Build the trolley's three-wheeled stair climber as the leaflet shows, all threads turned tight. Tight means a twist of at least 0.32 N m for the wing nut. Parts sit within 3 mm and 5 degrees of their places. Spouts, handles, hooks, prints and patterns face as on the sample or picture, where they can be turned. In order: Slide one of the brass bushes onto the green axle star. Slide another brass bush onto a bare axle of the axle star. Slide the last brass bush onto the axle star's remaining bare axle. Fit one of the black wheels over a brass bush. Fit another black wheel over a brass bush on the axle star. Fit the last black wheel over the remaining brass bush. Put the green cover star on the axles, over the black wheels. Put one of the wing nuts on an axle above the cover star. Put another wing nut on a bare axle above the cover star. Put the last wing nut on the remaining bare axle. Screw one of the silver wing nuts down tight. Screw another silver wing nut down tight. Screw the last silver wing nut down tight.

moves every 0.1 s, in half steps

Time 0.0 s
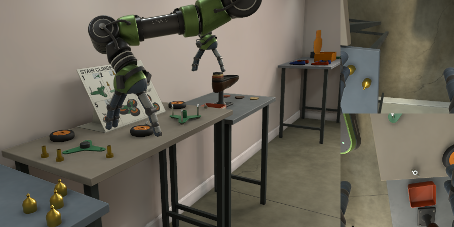C514 R546549645500600500417500555126t500425646i512574647m488574647e603463616 L481561452500600500583500445126t500575645i512426647m488426647e550485475

R507496497 L504496501
R507502493500504502500
R508512487500512502500
R510526479499522504500 L504498501
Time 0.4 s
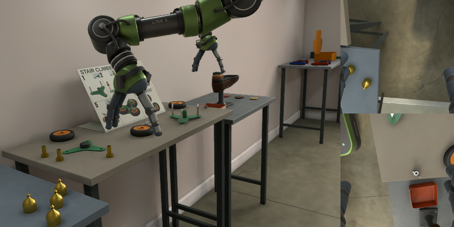C514 R546551644500600500419500558126t500425646i512574647m488574647e603464616 L481561452500600500583500445126t500575645i512426647m488426647e550485475

R511536474501534504500
R512542470501542506500
R510538469503546505500
R509532471503548505500
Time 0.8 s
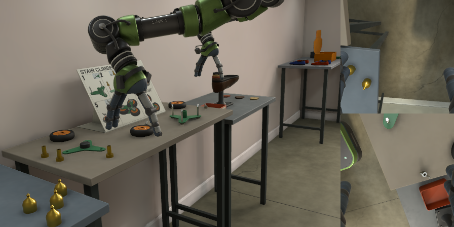C514 R546557640497600502434497575126t500425646i512574647m488574647e608473613 L481561452500600500583500445126t500575645i512426647m488426647e550485475

R509526473504548503500
R511520476504548503500
R510512478504548503500
R514506480504550503500
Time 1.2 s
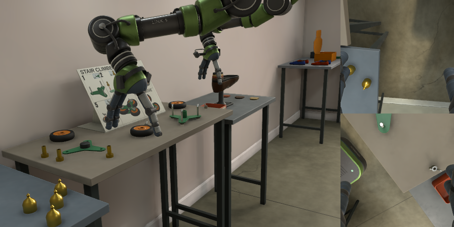C514 R547560636497600505456494590126t500425646i512574647m488574647e615482610 L481562452500600500583500445126t500575645i512426647m488426647e550485475

R516500481504550503500
R518494481504550503500
R522490482504548501500
R526486482504548501500
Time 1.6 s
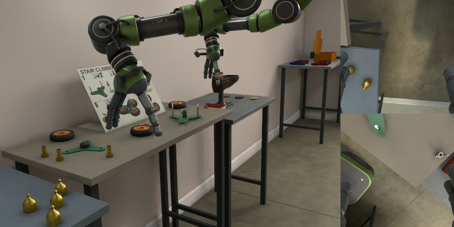C514 R550560633498600508483492598126t500425646i512574647m488574647e622490606 L481561452500600500583500445126t500575645i512426647m488426647e550485475

R528484481504548501500
R532482480502548502500
R539480479502548502500
R543480477500548502500
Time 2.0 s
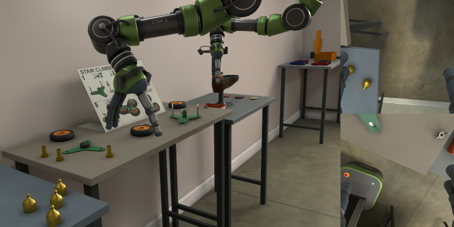C514 R554557630500600510510490599126t500425646i512574647m488574647e631497601 L481561452500600500583500445126t500575645i512426647m488426647e550485475

R549478477500550502500
R553480475498550502500
R558480472497548504500
R562482471495548503500
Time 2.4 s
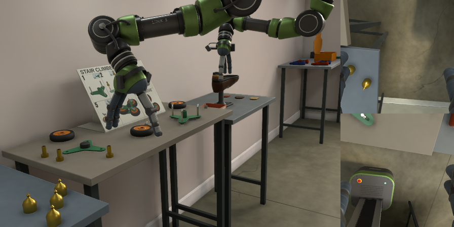C514 R562554626501600509536491593126t500425646i512574647m488574647e642504595 L481561452500600500583500445126t500575645i512426647m488426647e550485475

R567482470495548503500
R571484467493548503500
R576488465493548503500
R580490462493548505500
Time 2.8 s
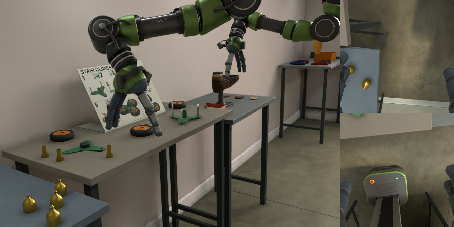C514 R573552620501600505560495580126t500425646i512574647m488574647e655509589 L481561452500600500583500445126t500575645i512426647m488426647e549485475

R583492460491548504500
R578496464491542504500
R567500470491536502500
R547502478496524501500
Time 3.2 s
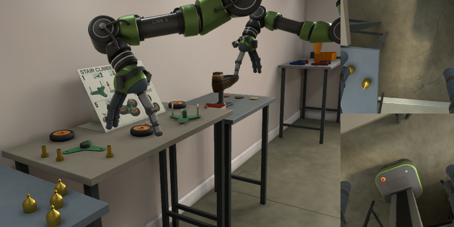C514 R585551614500600501577500564126t500425646i512574647m488574647e670511580 L481561452500600500583500445126t500575645i512426647m488426647e549485475

R527502489
hold
hold
R504500501
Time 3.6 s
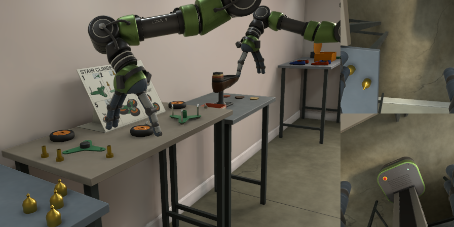C514 R587551613500600500579500561126t500425646i512574647m488574647e673511578 L481561452500600500583500445126t500575645i512426647m488426647e549485475

hold
hold
hold
R506498501
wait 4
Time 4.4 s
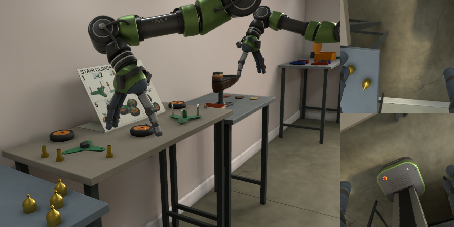C514 R587551613500600500579500561126t500425646i512574647m488574647e673511578 L481561452500600500583500445126t500575645i512426647m488426647e549485475

B504501500
B511503500
R502500502 B519505499
B527507499
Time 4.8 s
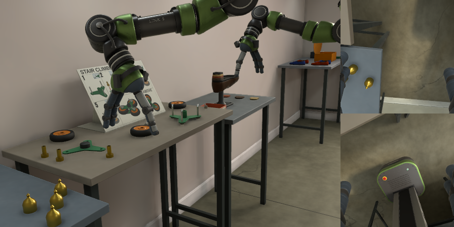C514 R584551615499600501579500561126t500425646i512574647m488574647e669511580 L478561454500600500583500445126t500575645i512426647m488426647e545485476

B534509499
B539510499
B543511499
B548512499
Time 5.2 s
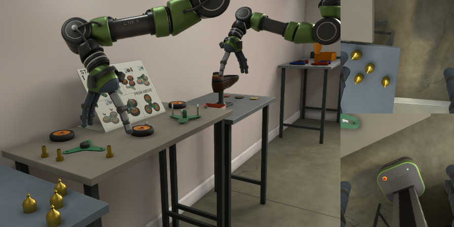C514 R567551621500600500579500561126t500425646i512574647m488574647e653511585 L460562460500600500583500444126t500575645i512426647m488426647e529485482

B552513499
B554514498
B555514498
B556514498
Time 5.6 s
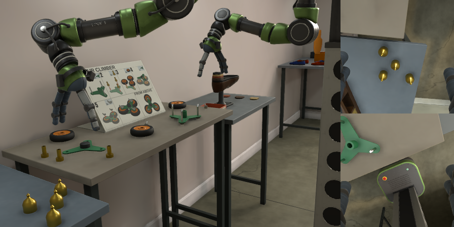C514 R545551629500600500580500561126t500425646i512574647m488574647e631511593 L437561469500600500583500444126t500575645i512426647m488426647e506485491

B555514499
B553514499
B551513499
B547512499
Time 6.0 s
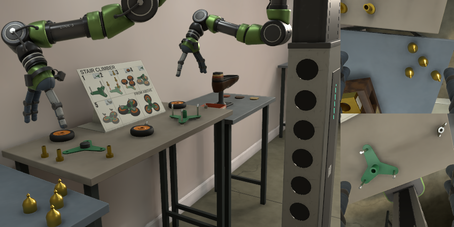C514 R523551638500600500580500560126t500425646i512574647m488574647e608511601 L414562478500600500583500444126t500575645i512426647m488426647e483485500

B542511499
B537510499
B531508499
B525506499
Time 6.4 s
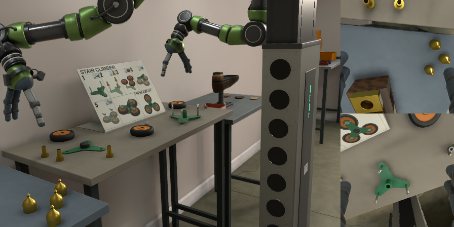C514 R507551644500600500580500560126t500425646i512574647m488574647e592511607 L397562484500600500582500443126t500575645i512426647m488426647e467485506

B517504499
B510503500
hold
hold
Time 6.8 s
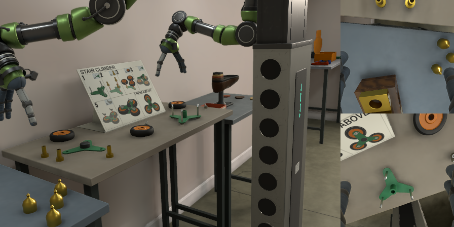C514 R502551646500600500580500560126t500425646i512574647m488574647e588511609 L392562486500600500582500443126t500575645i512426647m488426647e462486508

hold
hold
hold
hold
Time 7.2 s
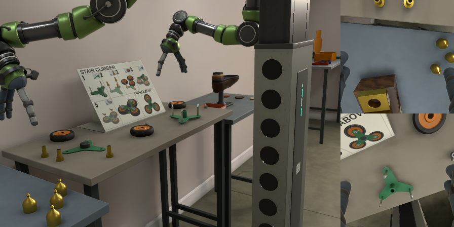C514 R503551645500600500580500560126t500425646i512574647m488574647e587511609 L393561486500600500582500443126t500575645i512426647m488426647e462485508

hold
hold
hold
R502488511 L516508503500496500500t500497500i500503500m500503500
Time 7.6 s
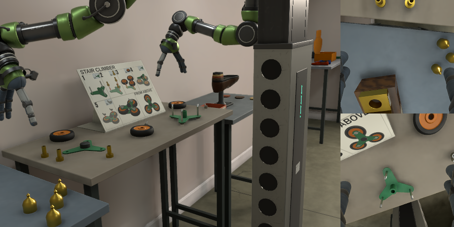C514 R502551646500600500580500560126t500425646i512574647m488574647e587511609 L393561486500600500582500443126t500575645i512426647m488426647e462485508

R497480528 L525520509502490500500t500489500i500511500m500511500
R489486561 L531538530506478503500t500488500i500512500m500512500
R484500588 L531550553510468510500t500489500i500511500m500511500
R483512590 L521550575511462516500t500489500i500511500m500511500
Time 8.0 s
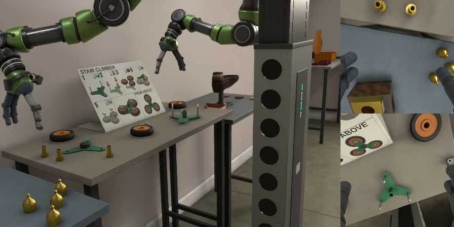C514 R501550653500600500580500560126t500425646i512574647m488574647e583511612 L396567490498600502587503452107t500563646i512439647m488439647e465488508

R488514577 L512542586513460519500t500489500i500511500m500511500
R495510548500500500500 L504530588514458521500t500489500i500511500m500511500
L500522586516458521500t500489500i500511500m500511500
L499514581517456519500t500489500i500511500m500511500
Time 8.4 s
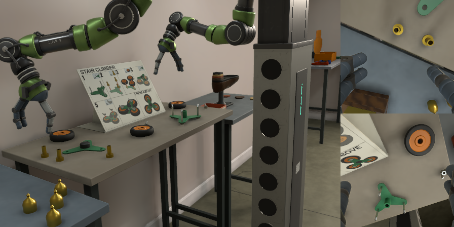C514 R499552663500600500580500560126t500425646i512574647m488574647e578510618 L397573504486599508595515473080t500549646i512452647m488452647e472494512

L499508579517456515500t500489500i500511500m500511500
L501504573516454513500t500489500i500512500m500512500
L502502567516454511500t500488500i500512500m500512500
L505500560515454507500t500495499i500504499m500504499
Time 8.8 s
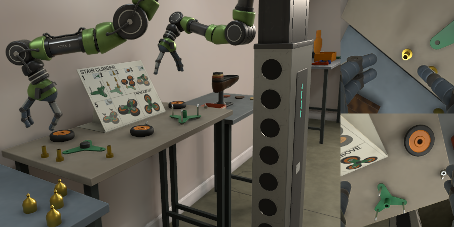C514 R499552663500600500580500560126t500425646i512574647m488574647e578510618 L396574516476596511597524499052t500535646i512466647m488466647e477498514

L507498552515454505500t500484496i500512497m500512497
L512496543514454503500t500496499i500503499m500503499
L514496535514454499500t500487497i500510498m500510498
L518498526513454496500t500505502i500498502m500498502
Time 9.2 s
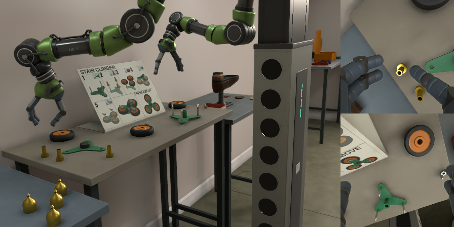C514 R499552663500600500580500560126t500425646i512574647m488574647e578510618 L398574524471595512593525526034t500525644i512474645m488474645e482500515

L517498517511452494500
L519500508510452490500t500507502
L521502498510454488500i500498500m500498500
L525504488509454485500
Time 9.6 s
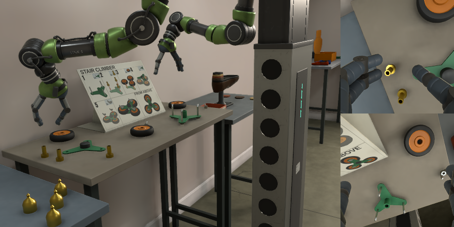C514 R499552663500600500580500560126t500425646i512574647m488574647e578510618 L400574526473596510584518551041t500530646i512471647m488471647e485502515

L528508481507454485500
L527508473503454482500
L529510465502456480500
L530512457502456480500
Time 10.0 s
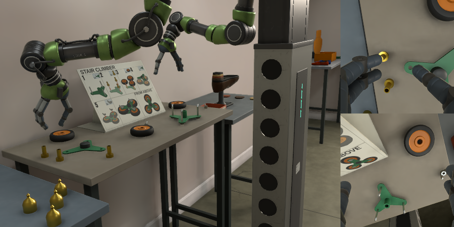C514 R499552663500600500580500560126t500425646i512574647m488574647e578510618 L404576522480598506569509571042t500530646i512471647m488471647e488503513

L534516449500456478500
L537518442498456477500
L540518438496458477500
L535518441496466479500
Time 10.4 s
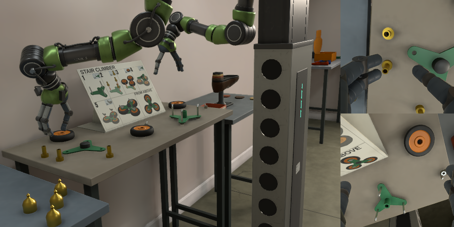C514 R499552663500600500580500560126t500425646i512574647m488574647e578510618 L410579513492600502551502586042t500530646i512471647m488471647e489503510

L528518448497474483500
L517512464498484489500
L510506481
L505500495498496498500
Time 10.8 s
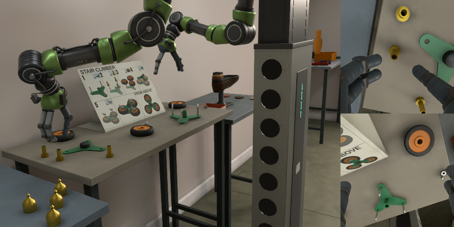C514 R499552663500600500580500560126t500425646i512574647m488574647e578510618 L413582506499600501540500591042t500530646i512471647m488471647e488503508

hold
L502498500
hold
hold
L500512500t500495500i500505500m500505500
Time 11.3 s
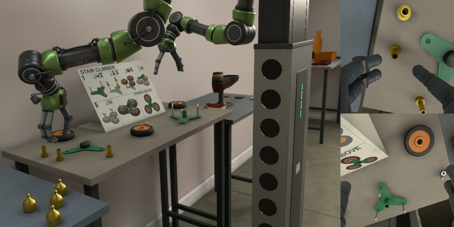C514 R499552663500600500580500560126t500425646i512574647m488574647e578510618 L413582506500600500540500592042t500530646i512471647m488471647e488503508

L498526502
L496538501500502500500t500495500i500505500m500505500
L495544503t500495500i500505500m500505500
L498544502t500495500i500505500m500505500
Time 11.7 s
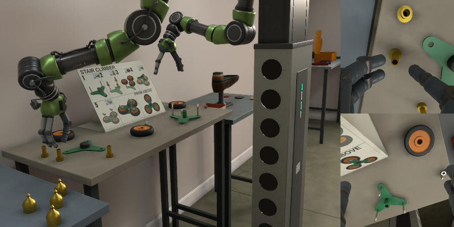C514 R499552663500600500580500560126t500425646i512574647m488574647e578510618 L412587506500600500540500592030t500524646i512477647m488477647e485501507

L500540502t500495500i500505500m500505500
L502532500t500495500i500505500m500505500
L502522500t500495500i500505500m500505500
Lt500495500i500505500m500505500
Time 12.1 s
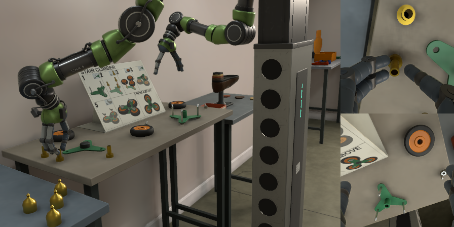C514 R499552663500600500580500560126t500425646i512574647m488574647e578510618 L412593506500600500541500591018t500518646i512483647m488483647e481499507

L504506501t500495500i500505500m500505500
Lt500495500i500505500m500505500
Lt500495500i500505500m500505500
Lt500495500i500505500m500505500
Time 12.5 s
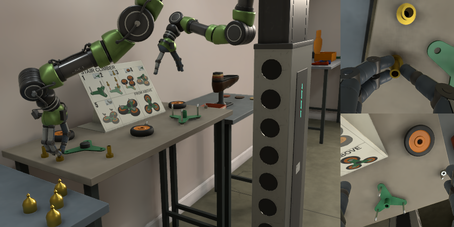C514 R499552663500600500580500560126t500425646i512574647m488574647e578510618 L412594506500600500541500591007t500512646i512488647m488488647e480499506

Lt500500499i500505500m500501500
Lt500501500i500505500
Lt500497499i500501500m500503499
Lt500493498i500501499m500505498
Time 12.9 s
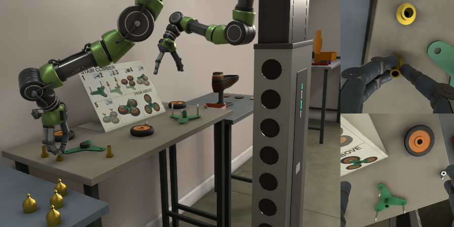C514 R499552663500600500580500560126t500425646i512574647m488574647e578510618 L412594506500600500541500591005t500512646i512493647m488488647e480499506

Li500500499
Li500501499
hold
Li500502499
hold
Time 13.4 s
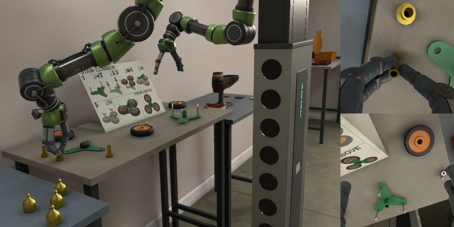C514 R499552663500600500580500560126t500425646i512574647m488574647e578510618 L412594506500600500541500591003t500510645i512492646m488488647e480499506

L504496501
hold
hold
hold
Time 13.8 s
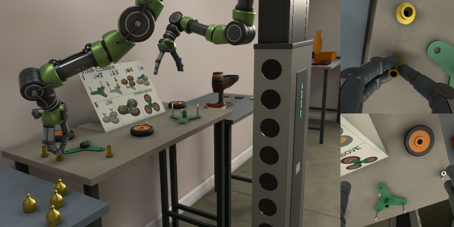C514 R499552663500600500580500560126t500425646i512574647m488574647e578510618 L412594506500600500541500591003t500510645i512492646m488488647e481499507

L502480498
L506464503
L526446523500506500500
L550440548498512500500
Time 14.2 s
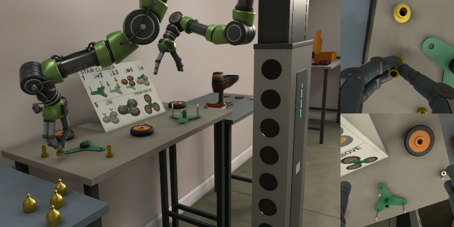C514 R499552663500600500580500560126t500425646i512574647m488574647e578510618 L414588508500600500542500591003t500510645i512492646m488488647e484501508

L574444571498516500500
L590452586498518500500
L600462596498518500500
L604468599500518500500
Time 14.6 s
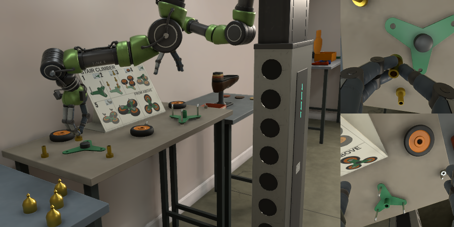C514 R499552663500600500580500560126t500425646i512574647m488574647e578510618 L427581521500600498550502586003t500510645i512492646m488488647e501508514

L603472601500516500500
L604476599500516500500
L604478599500516500500
L604480599500516498500
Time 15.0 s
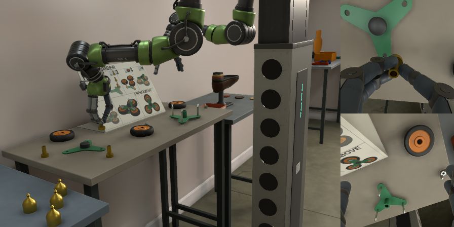C514 R499552663500600500580500560126t500425646i512574647m488574647e577510618 L444577537499600498558502581003t500510645i512492646m488488647e518511517

L603480601500516498500
L603480601500516498500
L604482599500516500500
L604484599500514500500
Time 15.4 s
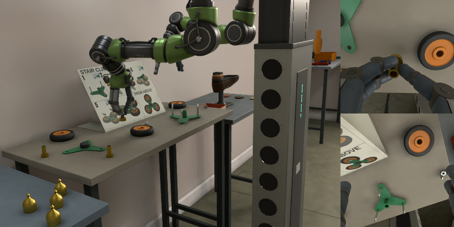C514 R499552663500600500580500560126t500425646i512574647m488574647e577510618 L460574554499600497565503576002t500510645i512492646m488488647e530511516

L604484599500514500500
L603484601500514500500
L603486601500514498500
L603486601500516498500
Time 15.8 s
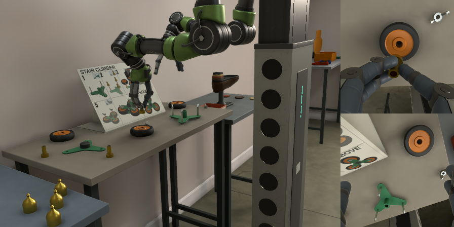C514 R499552663500600500580500560126t500425646i512574647m488574647e577510618 L477572570499600496571504570002t500510645i512492646m488488647e535511511

L603488601500516498500
L603488601502516498500
L603488601502514498500
L603488601502514500500
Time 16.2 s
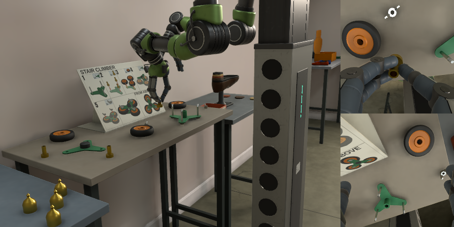C514 R499552663500600500580500560126t500425646i512574647m488574647e577510618 L493570586499600496577504564002t500510645i512492646m488488647e533511508

L603490601500516500500
L605492603500516498500
L603494603500516498500
L603496603500516498500
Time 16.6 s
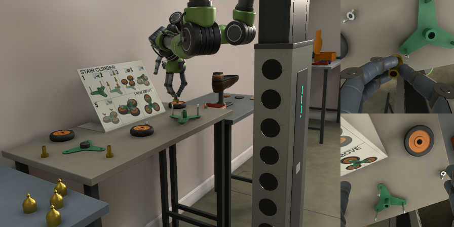C514 R499552663500600500580500560126t500425646i512574647m488574647e577510618 L510569602498600495582504557002t500510645i512492646m488488647e528511513

L603498603500518498500
L603502603500518498500
L596512595500518500500
L582522582500518500500
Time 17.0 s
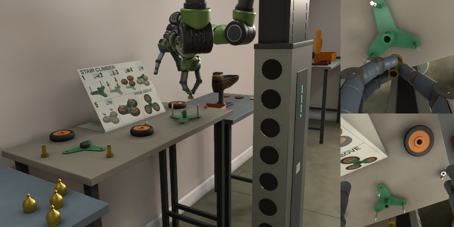C514 R499552663500600500580500560126t500425646i512574647m488574647e577510618 L526570618498600494588505548002t500510645i512492646m488488647e525511525

L557532555
L531536530500508498500t500497499i500501500m500506498
L512528510
hold
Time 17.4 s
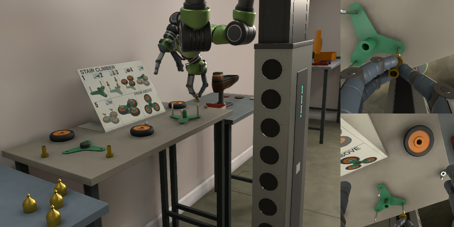C514 R499552663500600500580500560126t500425646i512574647m488574647e577510618 L531575623498600494590505544003t500510646i512492646m488488647e525510533

L500504498
hold
hold
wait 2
L501500496
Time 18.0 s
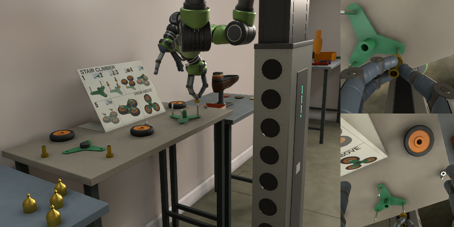C514 R499552663500600500580500560126t500425646i512574647m488574647e577510618 L531576623498600494590504544003t500510646i512492646m488488647e525510533

L499500496
hold
hold
hold
L502500498502500500500
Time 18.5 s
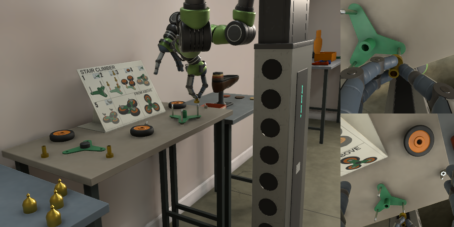C514 R499552663500600500580500560126t500425646i512574647m488574647e577510618 L531576623498600494590504544003t500510646i512492646m488488647e525510533

L504502499502500502500
L506502499504500503500
L508504500
hold
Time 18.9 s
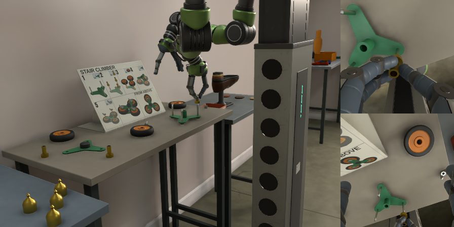C514 R499552663500600500580500560126t500425646i512574647m488574647e577510618 L532576623497600496590504544003t500510646i512492646m488488647e525510532

L504504499
L500508498
L500512498
L500524498
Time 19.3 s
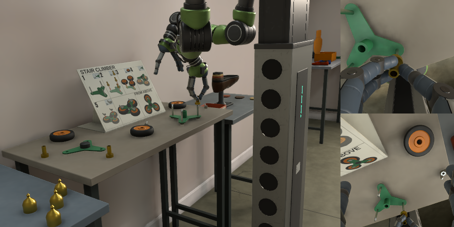C514 R499552663500600500580500560126t500425646i512574647m488574647e577510618 L532578623497600496590504544003t500510646i512492646m488488647e525510532

L500536498
L500546498
L500548498
L500544498
